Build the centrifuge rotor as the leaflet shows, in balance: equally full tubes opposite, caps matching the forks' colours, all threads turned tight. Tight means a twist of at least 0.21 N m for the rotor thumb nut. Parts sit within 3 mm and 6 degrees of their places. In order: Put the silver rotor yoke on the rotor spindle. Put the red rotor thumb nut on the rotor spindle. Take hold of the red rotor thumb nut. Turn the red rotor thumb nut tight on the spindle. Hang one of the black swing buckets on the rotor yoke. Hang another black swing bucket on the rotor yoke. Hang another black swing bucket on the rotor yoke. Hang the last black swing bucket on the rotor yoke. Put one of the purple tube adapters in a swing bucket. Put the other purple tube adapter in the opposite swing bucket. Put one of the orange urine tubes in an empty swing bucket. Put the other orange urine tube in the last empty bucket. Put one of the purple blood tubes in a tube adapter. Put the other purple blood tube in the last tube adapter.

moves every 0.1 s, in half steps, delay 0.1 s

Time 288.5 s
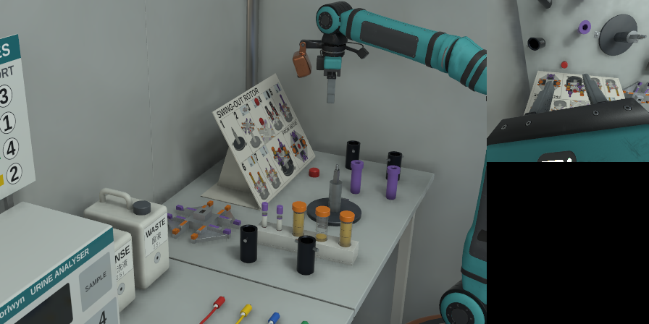C523 R567656731501600500487501401056

R413546400500460502500
R411546399500460502500
R410546400500460500500
R409546402498460500500
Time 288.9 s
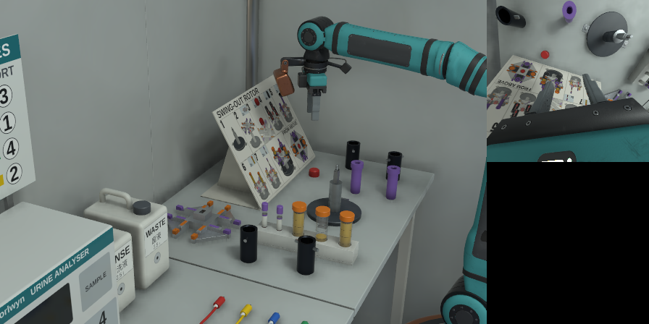C523 R553663715500600501509501400056

R409548405498460502500
R407550406498462501500
R406550408498462501500
R405548409499462502500
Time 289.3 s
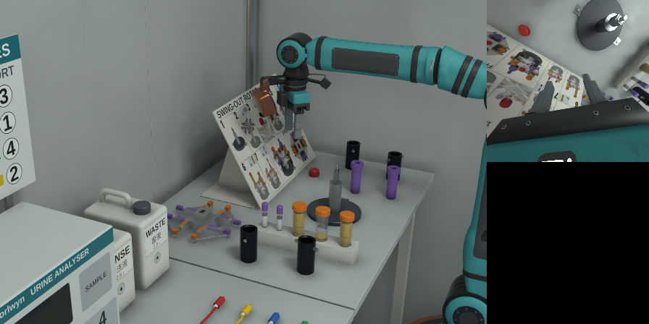C523 R537672698501600500533500406056

R402550412499460502500
R401552415499460502500
R401552419499460502500
R399552423499462502500
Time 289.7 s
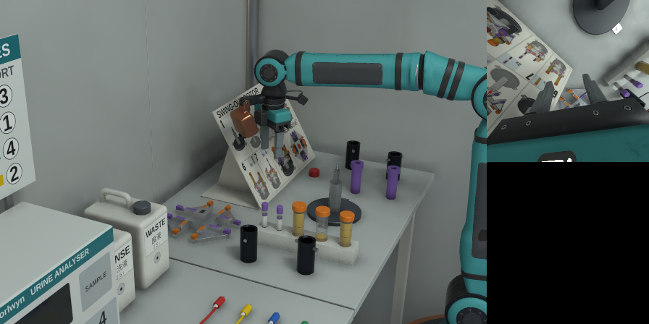C523 R521680684500600501553500415056

R399552427499462502500
R397554430499462502500
R395558435497462500500
R394558437499462501500
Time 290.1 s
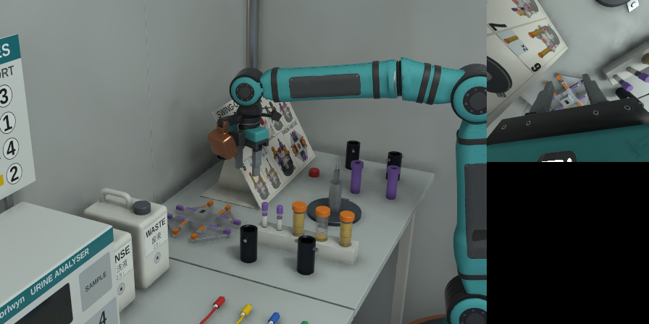C523 R507688674500600501568500426056

R399556444499464501500
R405552449498466501500
R420544460498472501500
R434536470498476501500
